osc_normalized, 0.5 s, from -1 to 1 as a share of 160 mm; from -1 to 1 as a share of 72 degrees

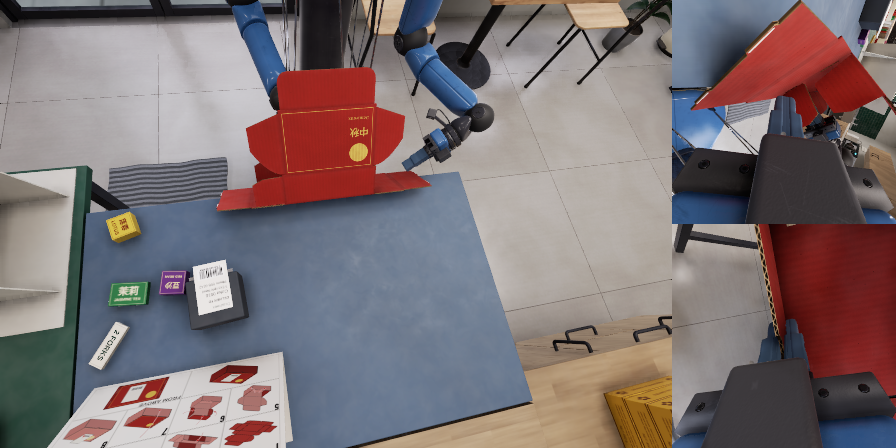R 375 -97 -11, 68 38 -63, 69 -1 73, 7. L 431 151 55, 24 -80 -55, 4 -56 83, 0. Base. Camera 821 -233 843, -29 17 -94, 19 98 11

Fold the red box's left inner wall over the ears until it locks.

[0.000, 0.000, 0.000, 0.000, 0.000, 0.000, 1.00, 0.215, 0.405, 0.121, 0.218, -0.290, -0.166, 1.00, 0.000, 0.000, 0.000]
